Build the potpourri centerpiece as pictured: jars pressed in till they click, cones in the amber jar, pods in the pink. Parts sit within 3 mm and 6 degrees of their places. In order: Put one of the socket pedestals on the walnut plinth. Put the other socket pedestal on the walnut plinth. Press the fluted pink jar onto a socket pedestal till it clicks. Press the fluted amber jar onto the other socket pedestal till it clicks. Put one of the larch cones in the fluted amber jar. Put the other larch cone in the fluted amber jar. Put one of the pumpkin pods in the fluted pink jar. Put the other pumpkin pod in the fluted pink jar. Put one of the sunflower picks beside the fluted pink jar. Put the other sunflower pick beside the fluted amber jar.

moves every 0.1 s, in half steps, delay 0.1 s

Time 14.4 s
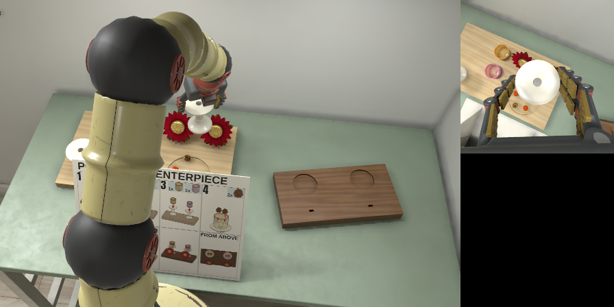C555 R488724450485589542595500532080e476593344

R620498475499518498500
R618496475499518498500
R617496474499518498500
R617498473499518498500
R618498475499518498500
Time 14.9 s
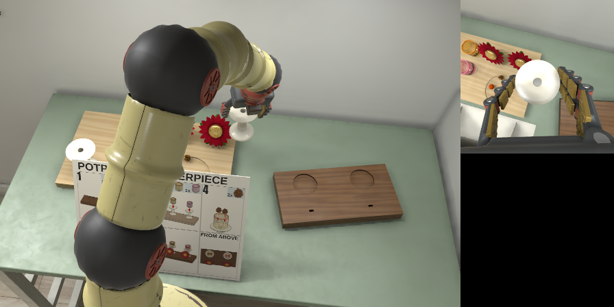C555 R517724444492590544598501517080e486594342

R616500476501518497500
R616504476501518497500
R613510475499518498500
R613514475500518500500
R611522474499518498500
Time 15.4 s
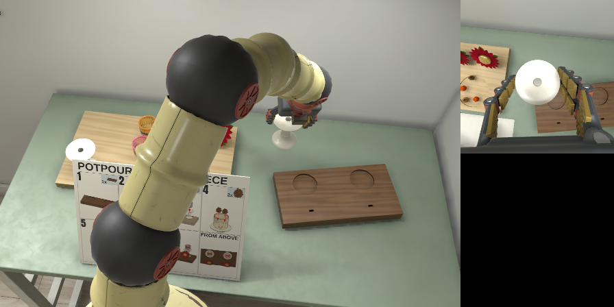C555 R547726438498590544600501502080e497598342

R612526476501518497500
R608532477501518497500
R607536476501518497500
R605540476499518498500
R605540476499518498500
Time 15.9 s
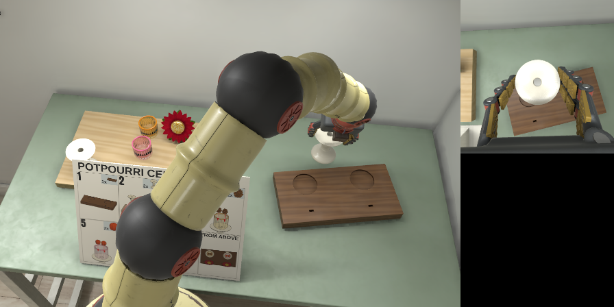C555 R575734433505590544599501487080e512606344

R605540476501518497500
R601540476501518497500
R587538480501516497500
R567534484499512498500
R539530490501508497500
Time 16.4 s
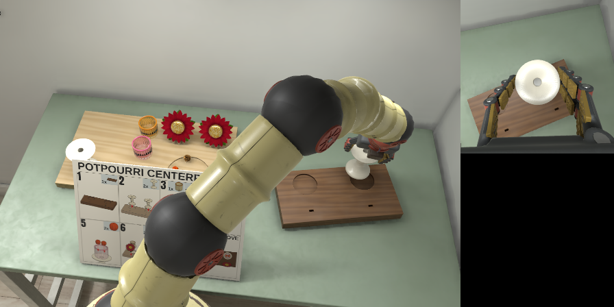C555 R601746428511590543596501473080e527617346

R515526496
R499516498
R497502497500500500500
hold
hold
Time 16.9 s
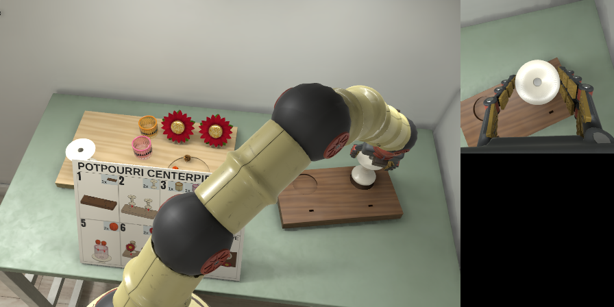C555 R604751427513590542596500471080e531622347

R497496499
hold
hold
R496494500
R494494501
hold
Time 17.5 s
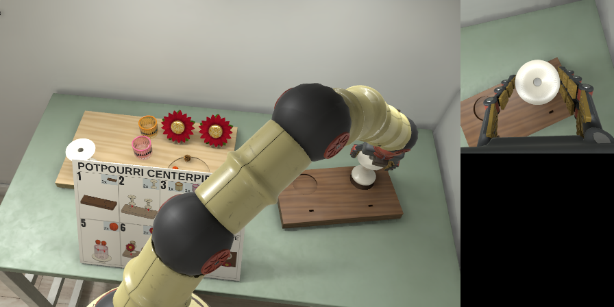C555 R604751427513590542596500471080e531622347

hold
hold
R499502492
R502510488
R500514489
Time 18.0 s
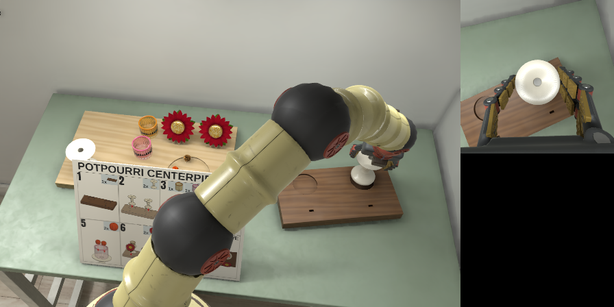C555 R604751427513590542596500471080e531622347

R499512494
R498510496
R498508496
R498504496
hold
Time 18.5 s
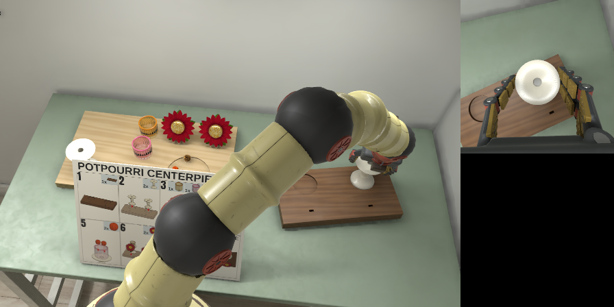C555 R604755426513590543596500471080e532624348

hold
R497500499500500500522
hold
hold
hold
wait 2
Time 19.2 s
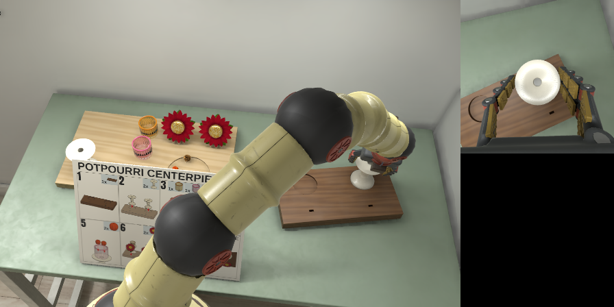C555 R604756426513590543596500471085e532625348

hold
hold
R497482497
R497458497
R484438498500498500506
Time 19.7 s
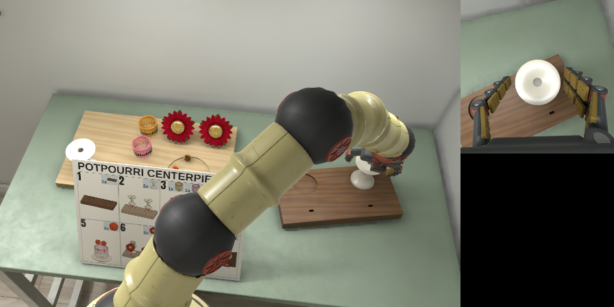C555 R604755426512590543596500471102e532624348

R458434499500492500500
R426444501500486500500
R403454503500482500500
R389466504498480501500
R383476502498480501500
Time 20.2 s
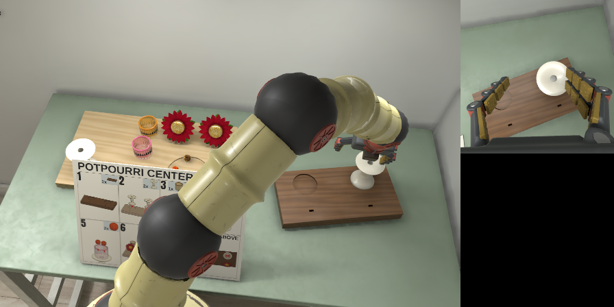C555 R592742426510589544598500479108e522613344

R382484503498478501500
R380488504498478501500
R380492504499478503500
R382494503499478503500
R381496501499478503500
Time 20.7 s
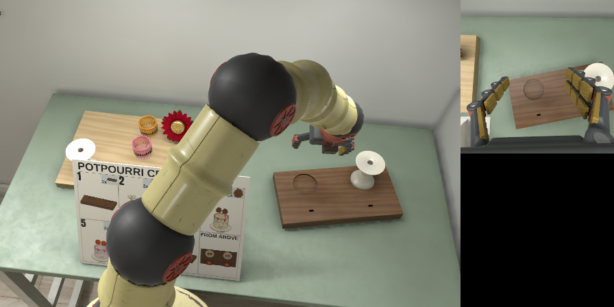C555 R563738428503590544600499496108e508604342

R381496501499478503500
R379498502501478502500
R381498501500478500500
R382496503498478501500
R382496503499480503500
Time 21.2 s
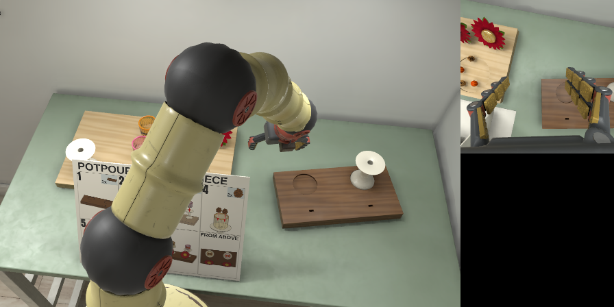C555 R533738428495590543599499515108e495599340

R382496503499480503500
R381498501501478502500
R381498501501478502500
R381498501499478503500
R383496502498478501500
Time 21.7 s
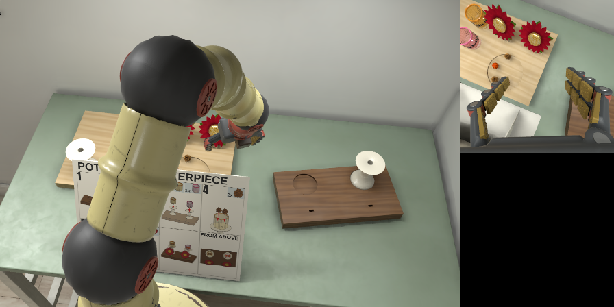C555 R504738429487591541595499532108e484596339

R384496504498478501500
R383496502501478502500
R383496502501480502500
R383496502499480503500
R383496502499478503500
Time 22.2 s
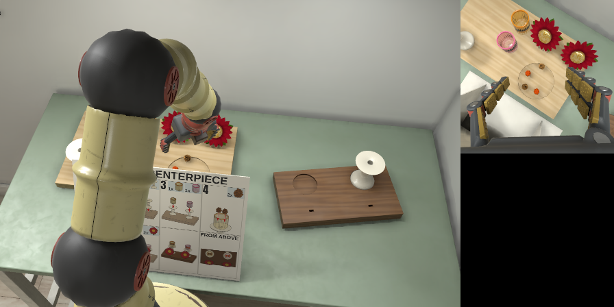C555 R474738430481591537587499548108e473594340

R384496504499478503500
R386496503501478502500
R386496503501478502500
R385494502501478502500
R385494502499480503500
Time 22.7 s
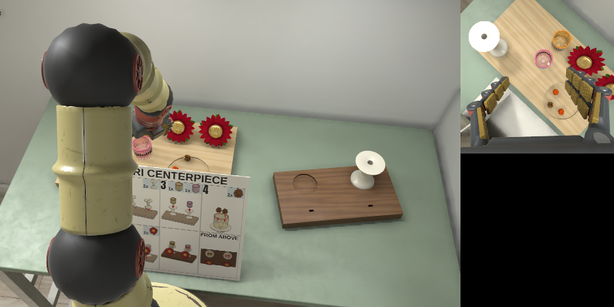C555 R445738432475591532577499564108e463594342

R386494503499480503500
R387496505499480503500
R387494505501478502500
R397494503501480502500
R416494501501484502500
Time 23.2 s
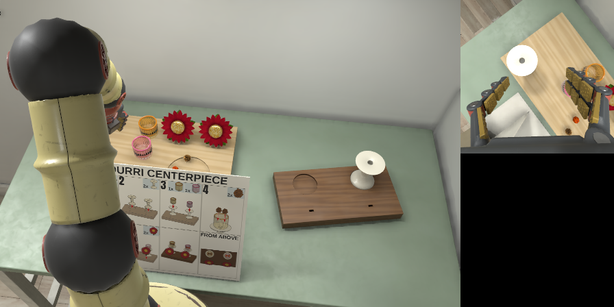C555 R415738433470592526565500576108e451596346

R446494501499490503500
R477494501
R497496499
hold
hold
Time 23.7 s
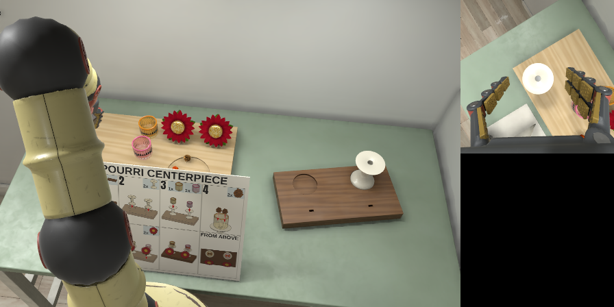C555 R403737433467592523558500581108e447597348

hold
hold
hold
R506496498
hold
R505496496
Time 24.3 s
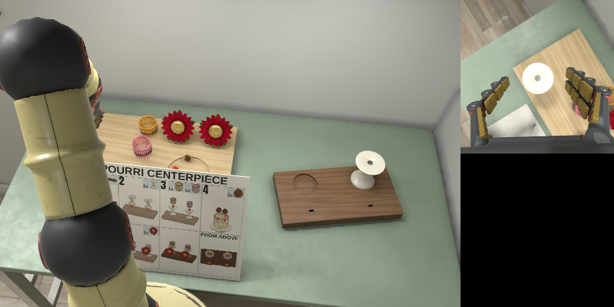C555 R403737433467591523558501581108e447597348

hold
hold
R496524502
R493550505
R492570506
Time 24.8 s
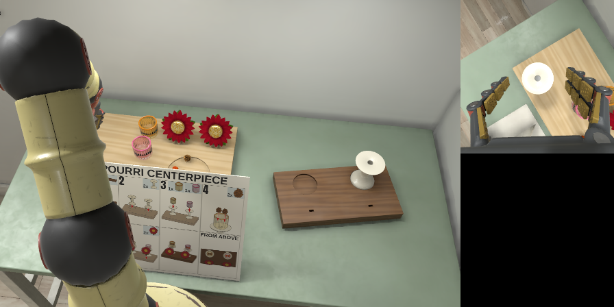C555 R403740433467591523558501581108e446598349

R493568505502500499500
R497556499
R502542495
R503520497
hold
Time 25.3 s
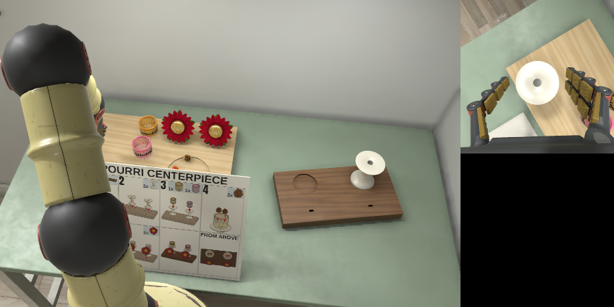C555 R401755434467592523558500581108e443607357

hold
R501496497500500500460
R501496497500500500460
R504498498500500500460
R504498498
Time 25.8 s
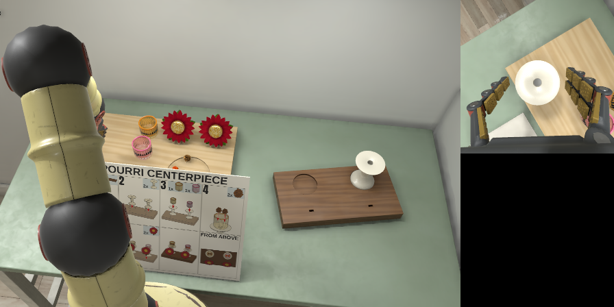C555 R401756434467592524558500581108e443608358

R503496497500500500460
R501496497500500500460
R501496497500500500467
hold
hold
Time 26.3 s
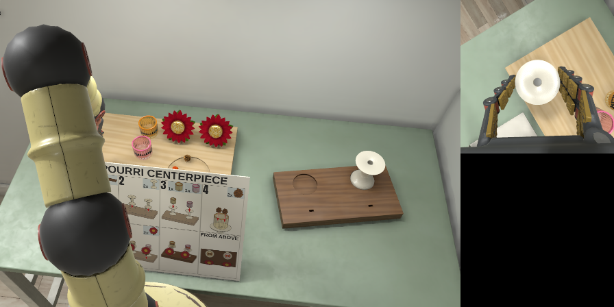C555 R401756434468592523558500581080e443608358

hold
R504492498
R507470497501502502500
R518444497501504502500
R545426494500510500500
R573424492500516500500
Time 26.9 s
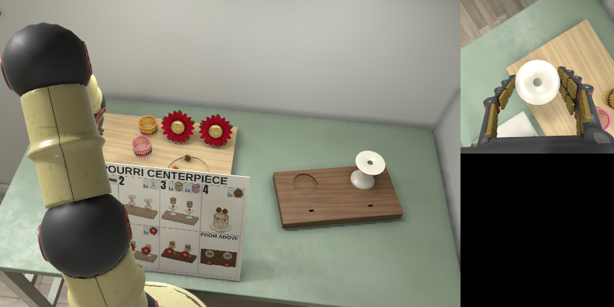C555 R402751434467591524559500580080e444605355

R595432492500520500500
R607444491500522500500
R615460490499524498500
R618472491499524498500
R620486490499524498500
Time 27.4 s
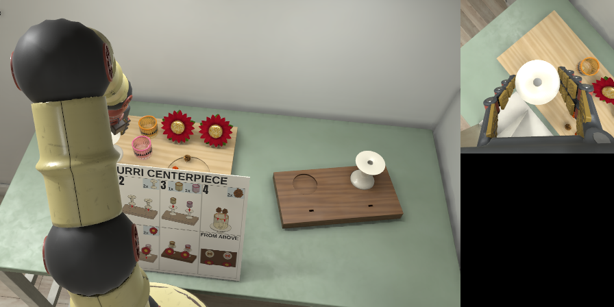C555 R425736432471591530572500569080e456594343

R622492489499524498500
R623496488499524498500
R623498486499522498500
R623498488499522498500
R623498488499524498500
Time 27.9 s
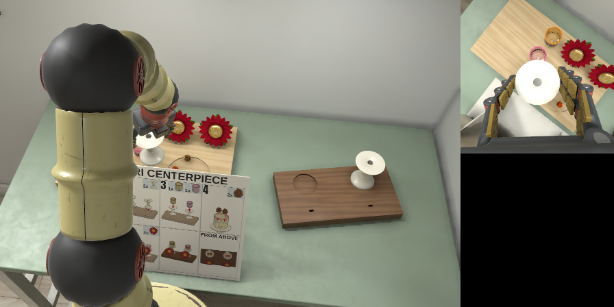C555 R455734430478591534584501554080e466592338

R623498488499524498500
R623498488501524497500
R622498489501522497500
R622498489499522498500
R622502489499524498500
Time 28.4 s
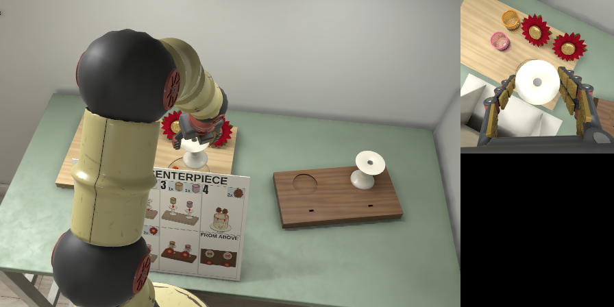C555 R485734428485591538593501536080e476592336

R623504488499524498500
R622508489501524497500
R622510489501524497500
R619516488499524498500
R620518490499524498500
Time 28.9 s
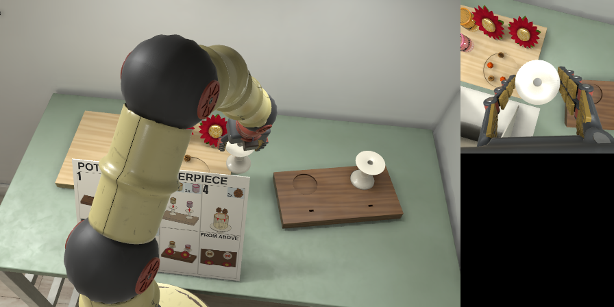C555 R516736425492591540599501517080e487594337

R620522490499524498500
R619526488501522497500
R616526487501522497500
R613526488501522497500
R598526490499522498500
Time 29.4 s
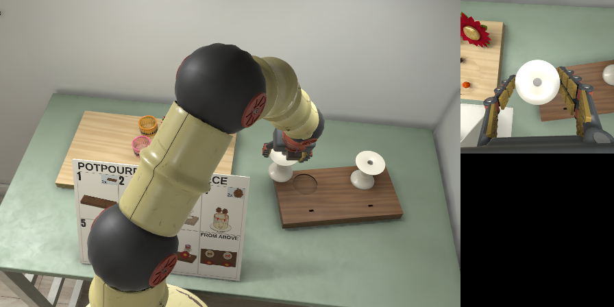C555 R546742423500591541600501498080e501601341

R579526492499518498500
R548526495
R522526495501504497500
R503516497
R499504498
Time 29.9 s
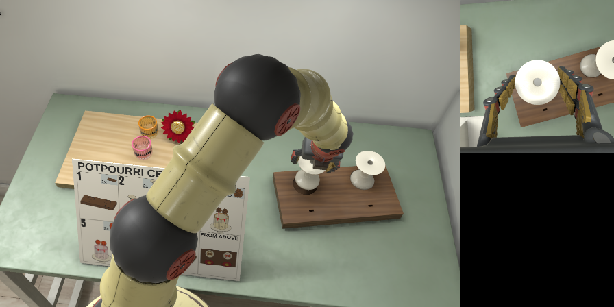C555 R563750422505592540599501486080e511607344

hold
hold
hold
hold
R497496497
R495496498
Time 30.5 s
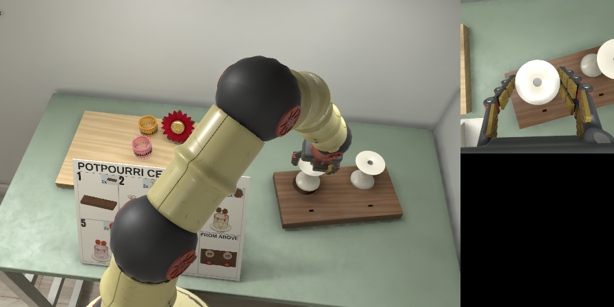C555 R563751422505591540599500486080e512608345

hold
hold
hold
R495502498
R492510497
R492514497
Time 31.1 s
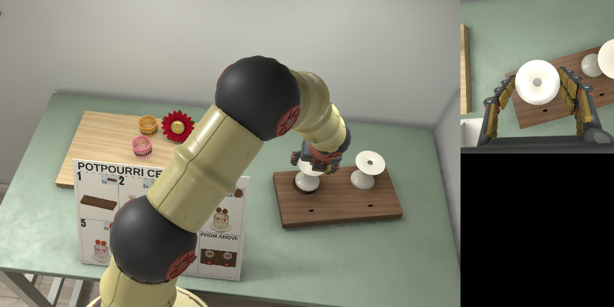C555 R563751422505591540599500486080e511608345

R495510498
R497506499
R498508496
hold
hold
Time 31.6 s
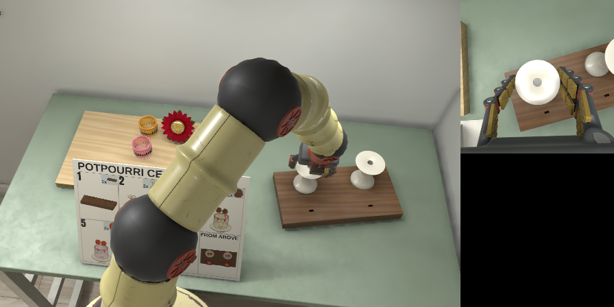C555 R562755422505591540599500486080e512610346

hold
R497498499500500500522
hold
hold
hold
hold
